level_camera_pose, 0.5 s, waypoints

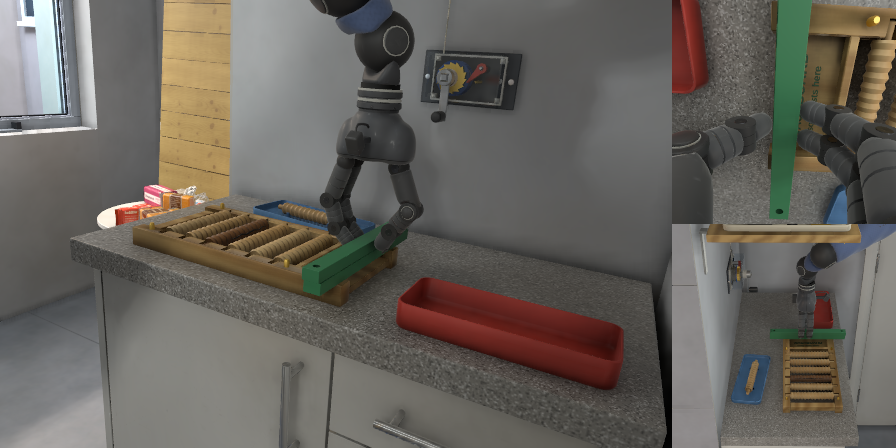R 62 225 704, 1 100 0, -87 1 49, 25, tips 0 -23 174, 15 24 178, -15 24 178. Base. Camera 291, 2 29 96, 100 -7 0
R515556426501600500413501549025t500500500i500500500m500500500 B500500500

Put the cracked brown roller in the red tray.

R515554426501600500413501549032t500495502i500503500m500502500
